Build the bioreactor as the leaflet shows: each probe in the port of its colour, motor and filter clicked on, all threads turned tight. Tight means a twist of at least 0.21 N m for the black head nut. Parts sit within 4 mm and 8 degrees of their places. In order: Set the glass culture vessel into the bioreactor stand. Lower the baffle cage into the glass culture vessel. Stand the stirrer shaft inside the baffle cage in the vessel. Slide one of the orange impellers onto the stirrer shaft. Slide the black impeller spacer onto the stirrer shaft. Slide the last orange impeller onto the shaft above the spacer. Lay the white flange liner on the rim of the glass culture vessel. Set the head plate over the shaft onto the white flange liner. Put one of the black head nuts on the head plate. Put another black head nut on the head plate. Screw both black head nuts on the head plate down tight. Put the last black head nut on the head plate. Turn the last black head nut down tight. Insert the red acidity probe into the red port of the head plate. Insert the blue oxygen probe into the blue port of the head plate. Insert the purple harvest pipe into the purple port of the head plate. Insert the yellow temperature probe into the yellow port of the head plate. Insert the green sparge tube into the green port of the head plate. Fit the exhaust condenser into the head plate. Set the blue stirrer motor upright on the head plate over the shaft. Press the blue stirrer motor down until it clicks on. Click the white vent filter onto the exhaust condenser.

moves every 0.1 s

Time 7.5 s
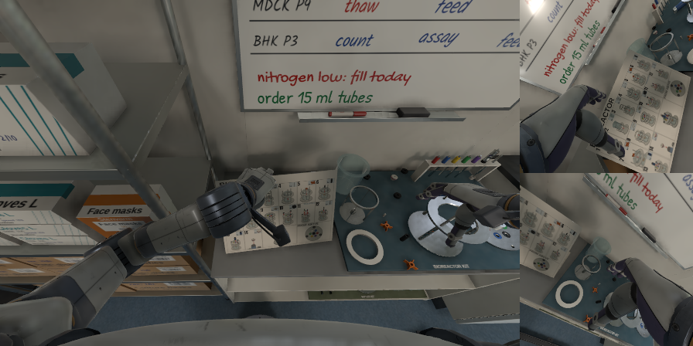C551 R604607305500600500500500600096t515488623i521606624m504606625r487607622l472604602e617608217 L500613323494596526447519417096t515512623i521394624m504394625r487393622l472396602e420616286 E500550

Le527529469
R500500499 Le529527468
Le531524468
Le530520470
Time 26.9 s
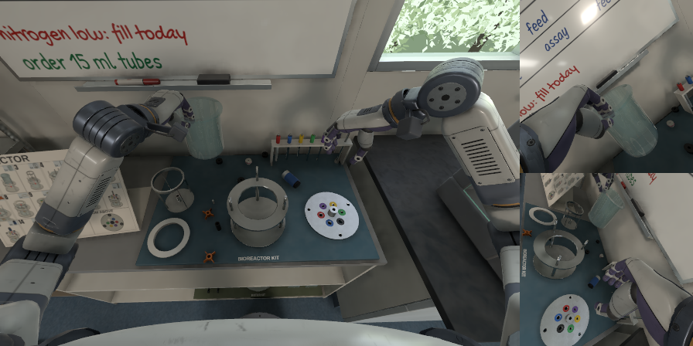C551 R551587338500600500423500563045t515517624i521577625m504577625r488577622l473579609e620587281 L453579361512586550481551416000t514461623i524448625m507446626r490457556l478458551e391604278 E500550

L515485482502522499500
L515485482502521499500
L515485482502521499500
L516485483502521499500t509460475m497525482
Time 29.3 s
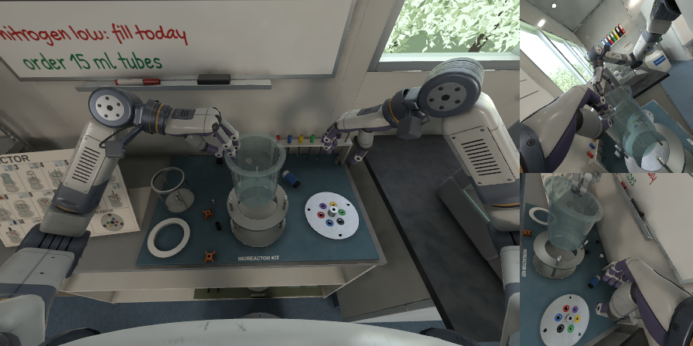C551 R551587338501600500423500563045t515517624i521577625m504577625r488577622l473579609e620587281 L483580330555583501417555499000t515461623i524448625m506446625r490457556l478458551e396603284 E500550

L500534500
L500530500
L500519499
hold
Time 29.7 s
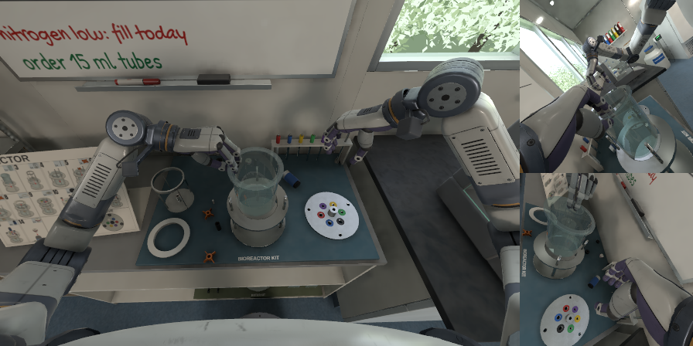C551 R551587338501600500423500563045t515517624i521577625m504577625r488577622l473579609e620587281 L483591330555583501417555499000t515461623i524448625m506446625r490457556l478458551e396608278 E500550

hold
hold
L500498500500500498500
hold
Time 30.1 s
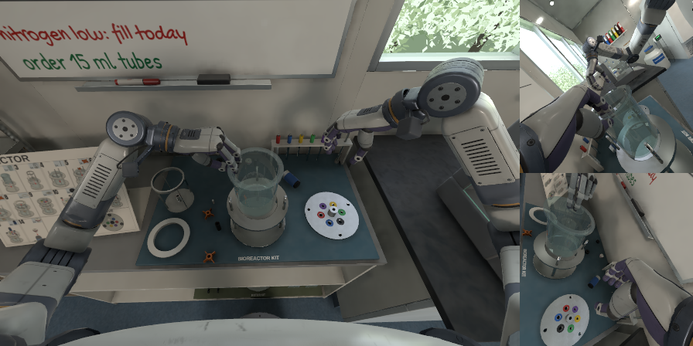C551 R551587338501600500423500563045t515517624i521577625m504577625r488577622l473579609e620587281 L483590330555583501417555499000t515461623i524448625m506446625r490457556l478458551e395608278 E500550

hold
hold
L501501501498500499500
L502505502497500499500
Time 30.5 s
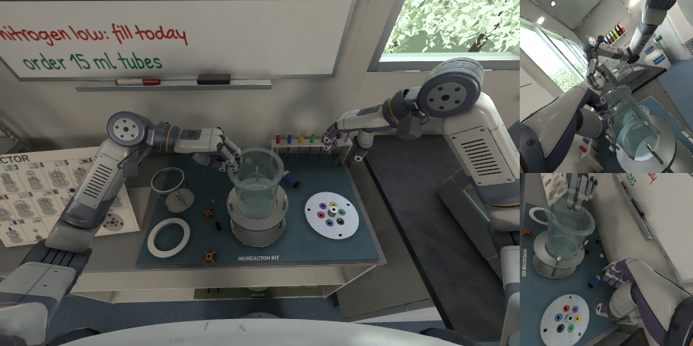C551 R551587338501600500423500563045t515517624i521577625m504577625r488577622l473579609e620587281 L484591330556583500417556499000t515461623i524448625m506446625r490457556l478458551e396608278 E500550

L502507503497500499500
L501508502
L500508500
L500508499t511461476m498525481
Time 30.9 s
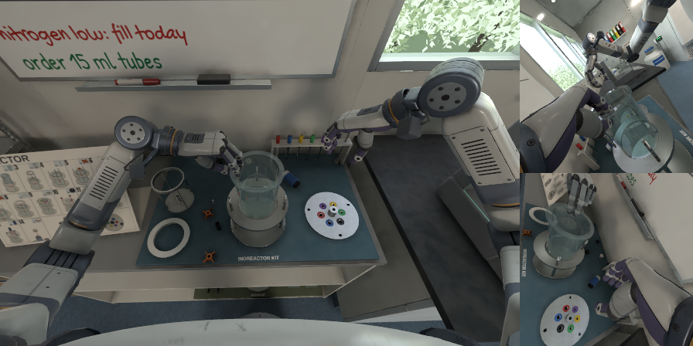C551 R551587338501600500423500563045t515517624i521577625m504577625r488577622l473579609e620587281 L484595330556583498417556498000t515461623i524448625m506446625r490457556l478458551e397610277 E500550

L500504499
L500502500
hold
hold
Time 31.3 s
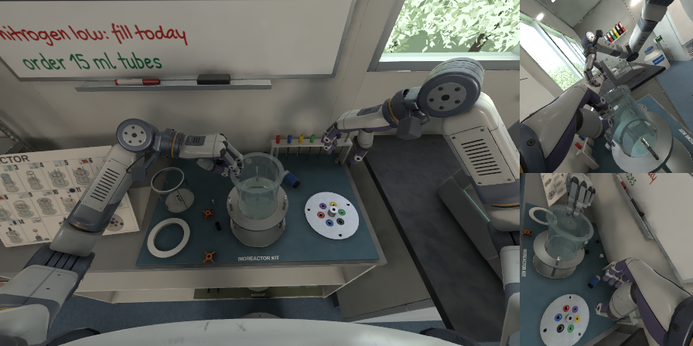C551 R551587338501600500423500563045t515517624i521577625m504577625r488577622l473579609e620587281 L484596331556583498417556498000t516461623i524448625m506447625r490457556l478458551e397610276 E500550

hold
hold
L500508499
L500518499
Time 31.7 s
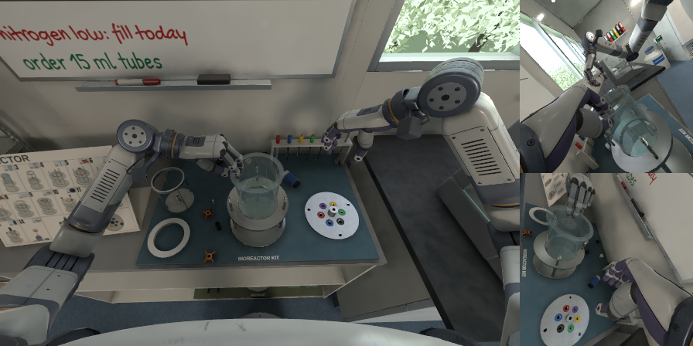C551 R551587338501600500423500563045t515517624i521577625m504577625r488577622l473579609e620587281 L484597331556583499417556498000t516461623i524448625m506447625r490457556l478458551e397610276 E500550

L500527499
L502531499
L502528500
L500527499501500500500
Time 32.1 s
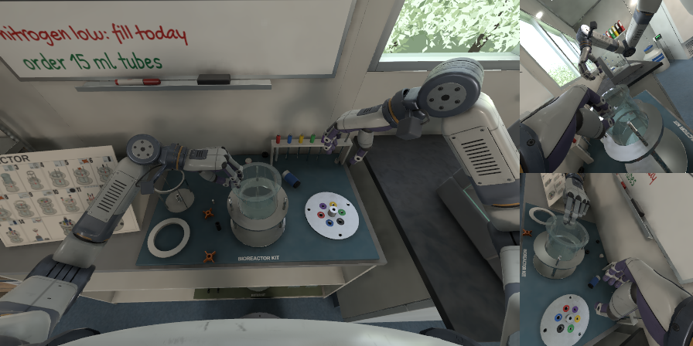C551 R551587338501600500423500563045t515517624i521577625m504577625r488577622l473579609e620587281 L484608330556583498417556498000t517461623i524448625m506447625r490457556l478458551e397614272 E500550

L503530498501500500500
L502527499t508461477
L500522500
L503522500
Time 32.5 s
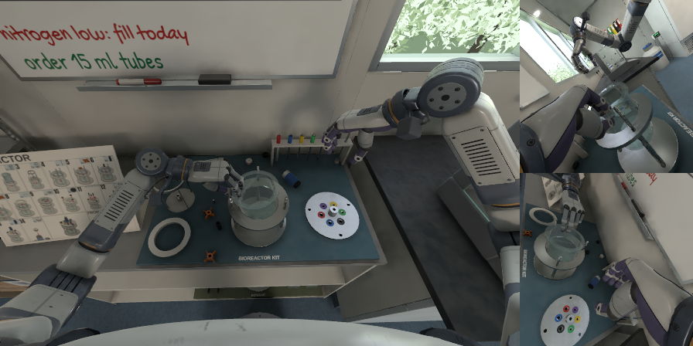C550 R551586338501600500423500563045t515517624i521577625m504577625r488577622l473579609e620587281 L484617330556583499417556498000t517462623i524449625m506448624r490457556l478458551e399617268 E500550

L505517500
L501511500
L499505501
hold
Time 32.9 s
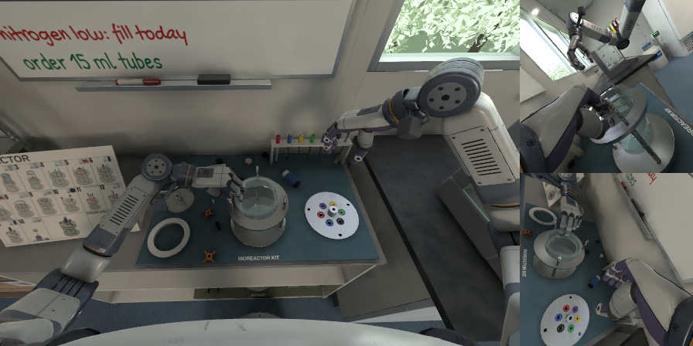C550 R551587338501600500423500563045t515517624i521577625m504577625r488577622l473579609e620587281 L484623330555583499417555498000t517462623i524448625m506448624r490457556l478458551e399618266 E500550

hold
hold
hold
L500499500500500500500t503478491i497511495m499513492
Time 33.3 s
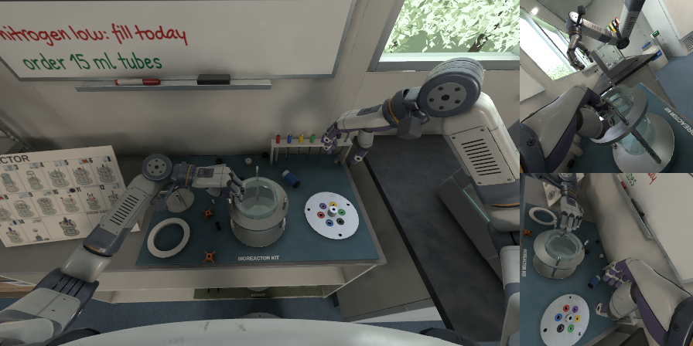C551 R551587338501600500423500563045t515517624i521577625m504577625r488577622l473579609e620587281 L484623330555583499417555498000t517462623i524448625m506448624r490457556l478458551e399618266 E500550

Lt501500500i500501500m500501500
Lt500502500i500498500m501498500
Lt501503500i500496500m503496500
Lt501503499i500496499m501496499
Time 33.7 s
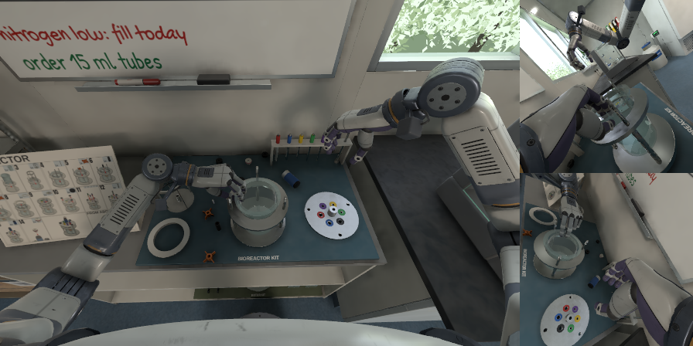C551 R550587338500600500423500563045t515517624i521577625m504577625r488577622l473579609e619587281 L484623330555584499416555498005t516465623i524445626m506444625r490457556l478458551e399618266 E500550

hold
Li500498500
Lt500500501
L499500500t499510501i500487500m500489500r500502504l500501504
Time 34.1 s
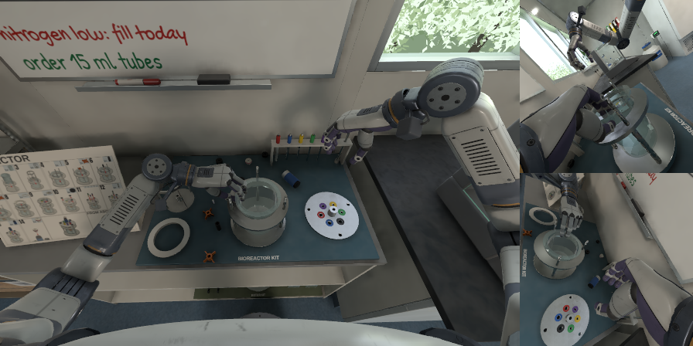C551 R551587338501600500423500563045t515517624i521577625m504577625r488577622l473579609e620587281 L484623330555583499417555498010t517467623i524442625m506441625r490457556l478458551e399618266 E500550

L498499500r500501504l500501503
L498498500t499508501i499490500r500502507l501502506
L497498500t499505501m500496501l500500503
Lt499504501r500500503l500500503
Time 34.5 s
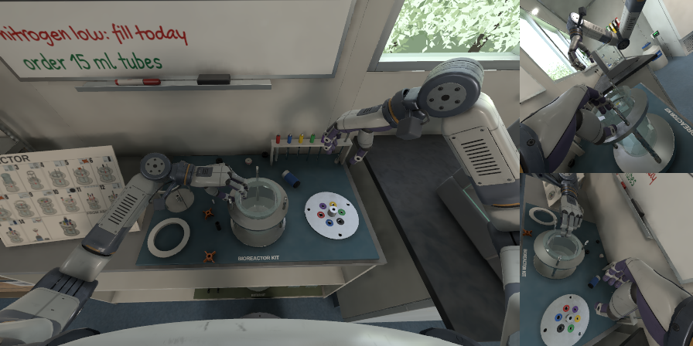C551 R551587338501600500423500563045t515517624i521577625m504577625r488577622l473579609e620587281 L483622330555583499417555498030t516475624i523430625m506430625r490460563l478460556e399618266 E500550

L498499500r500500502l500500502
Lt499503500r500500502
L499500500t499503500
Lr500500502l501500501
Lt499502501r500500501
hold
L500500500l500501501
hold
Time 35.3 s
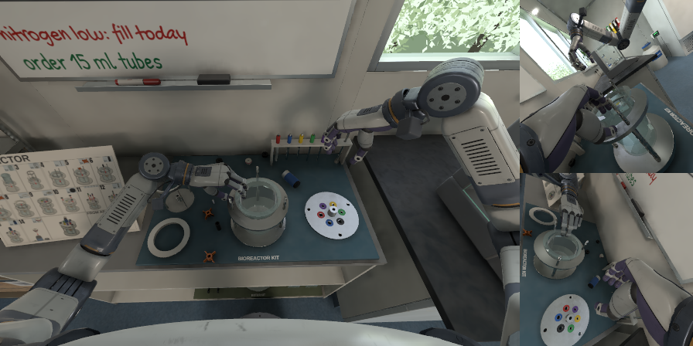C550 R551587338501600500423500563045t515517624i521577625m504577625r488577622l473579609e620587281 L483622330555583499417555498032t515477625i523430625m506430626r490460566l479461559e398618266 E500550

L500494500
L500482500t499502500
L500471500
L500467500t500499499
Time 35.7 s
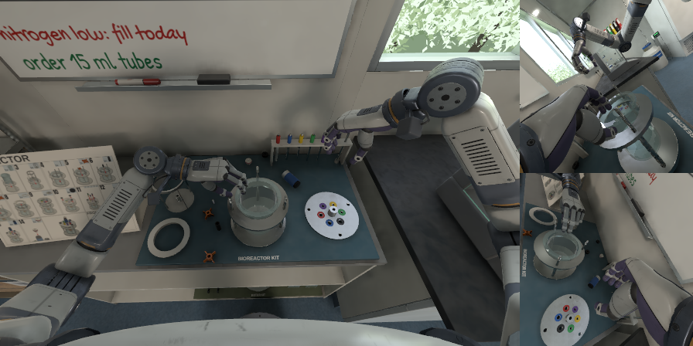C551 R551587338501600500423500563045t515517624i521577625m504577625r488577622l473579609e620587281 L483616330555583499417555498034t514479625i523430625m506430626r490460566l478461560e397616268 E500550

L500474500
L500485500t501498500
hold
hold
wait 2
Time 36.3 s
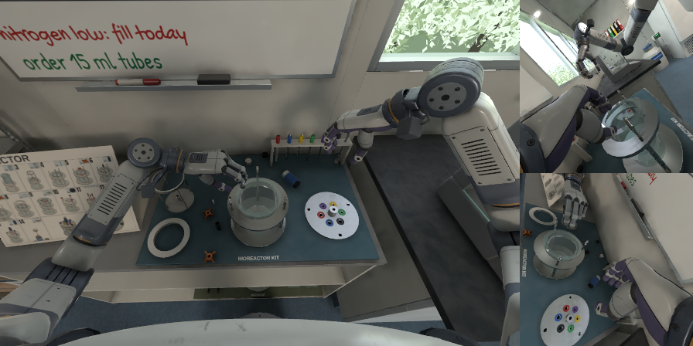C551 R551587338501600500423500563045t515517624i521577625m504577625r488577622l473579609e620587281 L483609330555583499417555498032t515476625i523430625m506430626r490460566l478461560e397614270 E500550

hold
L501501500
hold
L500501500
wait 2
Lt500501500i500498501m500501499
Lt500509501i499489502m499509494
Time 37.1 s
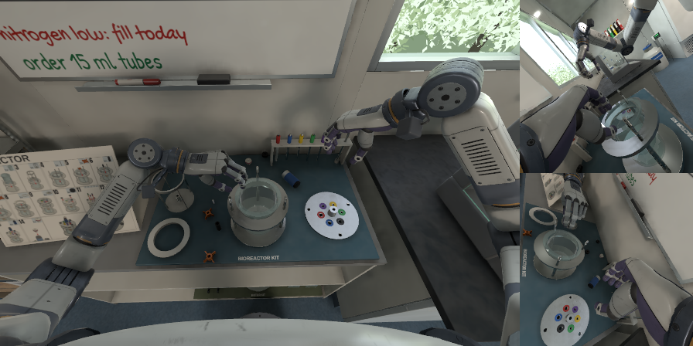C551 R551587338501600500423500563045t515517624i521577625m504577625r488577622l473579609e620587281 L483609330555583499417555498032t515476625i523429626m506430625r490460566l478461560e397614270 E500550

Lt500521501i496477501m499522478
Lt500530499i494471498m500525459
Lt500527497i494476496m499517461
Lm500505476
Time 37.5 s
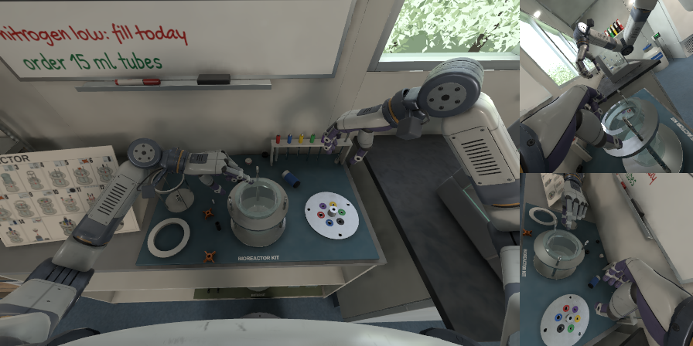C551 R551587338501600500423500563045t515517624i521577625m504577625r488577622l473579609e620587281 L483609330555583499417555498062t515505625i518399625m505457586r490460566l478461560e397614270 E500550

Li497495498m501500489
Lm501499494
Li499500500
hold
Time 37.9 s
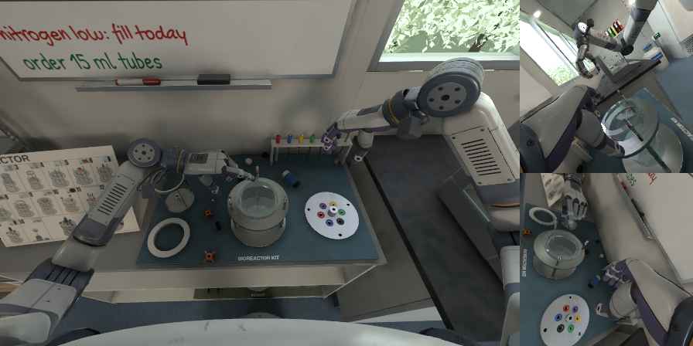C551 R551587338501600500423500563045t515517624i521577625m504577625r488577622l473579609e620587281 L483609330555583499417555498071t515512623i515395623m506456575r490460566l478461560e397614270 E500550

hold
hold
L491495503502499503500t500485502i500516502
L481491507503499506500t500482502i500519502
L465493513505498510500i500516501
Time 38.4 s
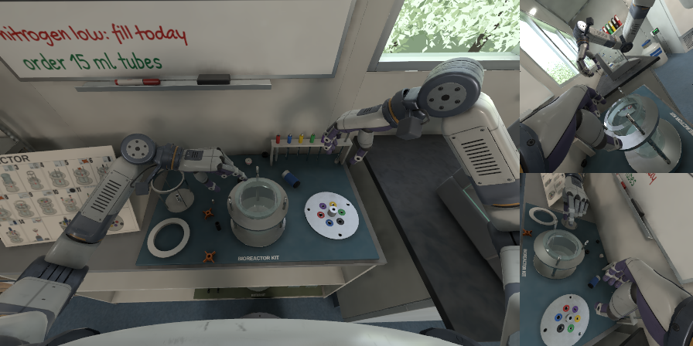C551 R551587338500600500423500563045t515517624i521577625m504577625r488577622l473579609e619587281 L478608332551586502414551499049t515498625i515411625m506456574r490460566l478461560e395612271 E500550

L454501516505498513500t500489500i500512500
L447507519506497516500t500489500i500512500
L447508519506497516500t500488500i500511500
L446508519507497516500t500491500i500505500
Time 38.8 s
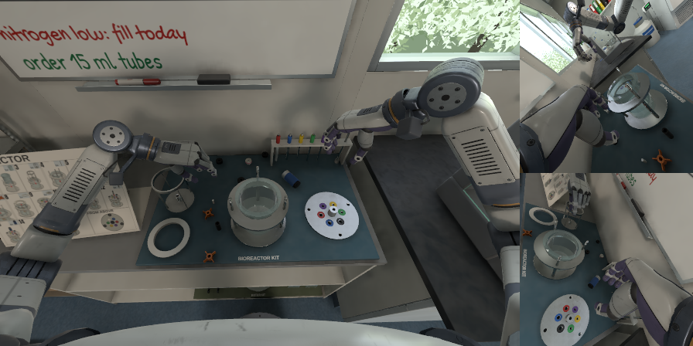C551 R551587338501600500423500563045t515517624i521577625m504577625r488577622l473579609e620587281 L458610339533594511406533499029t515485625i515424625m506456574r490460566l478461560e386605271 E500550

L446508519507497516500t500497499i500505499
L446508519507497516500t501483496i502520495m500500498r500500498l501499498
L448508519507497516500t500497499i500505499m500501500r501500500l501500500
L449509519507497516500t502482497i502515497m500500498r500500498l500500498
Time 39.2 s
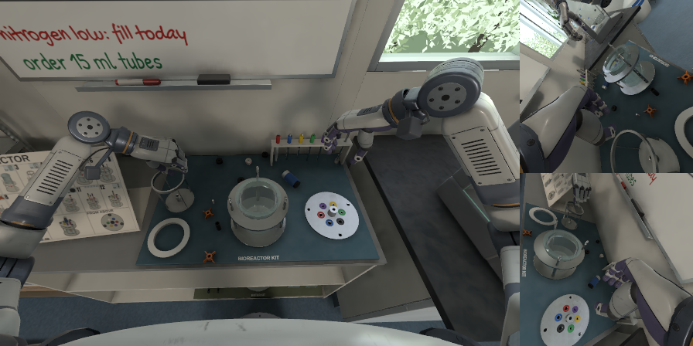C551 R551587338501600500423500563045t515517624i521577625m504577625r488577622l473579609e620587281 L437613347513597520401513497013t515474623i516436623m506457573r490460565l479461559e380597269 E500550

L451511518506498515500t500507502i499489503m500500501r500500501l500500501
L465516512504499511500i499490502
L481521506502499506500m500500502
L494517502501499503500
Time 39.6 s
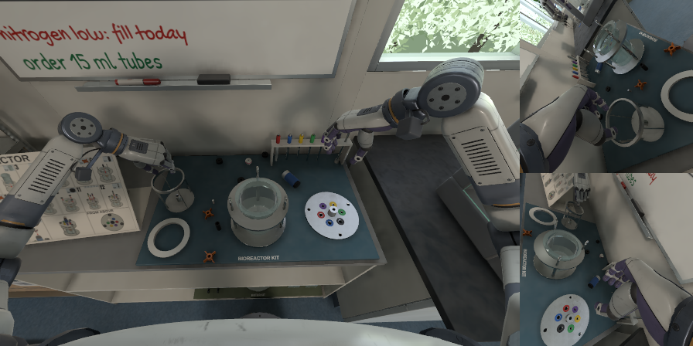C551 R551587338501600500423500563045t515517624i521577625m504577625r488577622l473579609e620587281 L424620351500597525400501496023t515480625i515427625m506457574r490460566l479461559e377594268 E500550

L498507501
hold
hold
L504507500501501500500
L507514500
